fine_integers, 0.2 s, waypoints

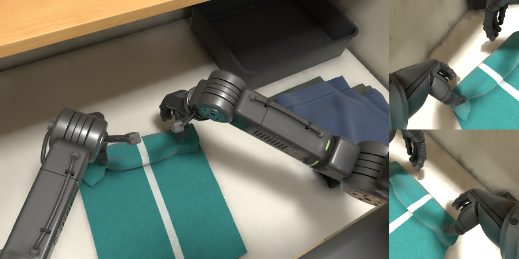R 484 -59 70, -10 9 -99, 99 6 -10, 48, tips 12 9 104, 17 69 106, 4 70 105, -11 70 102, -23 72 92. L 502 94 69, -12 -6 -99, -96 26 9, 49, tips 12 -9 105, 17 -70 106, 3 -70 105, -10 -70 102, -23 -72 92. Base. Camera 130 184 737, 41 -35 -84, -49 -87 13
48369,-5863,7013,-20691,-21828,100,4802,1246,887,10430,1723,6945,10561,363,6953,10477,-1087,7026,10182,-2344,7198,9198,50231,9402,6908,18351,-23878,-306,4881,1239,-858,10475,1729,-6972,10574,333,-7026,10505,-1025,-7005,10184,-2293,-7207,9206,0,0,0

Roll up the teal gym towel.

48729,-6004,6716,-20656,-21680,358,4155,1246,1487,10430,1723,6745,10561,367,6941,10475,-1087,6726,10181,-2344,6897,9198,50675,9304,6677,18329,-23837,-431,4315,1239,-1358,10475,1729,-6772,10574,332,-7025,10509,-1025,-6705,10184,-2293,-6907,9206,25,-1,0
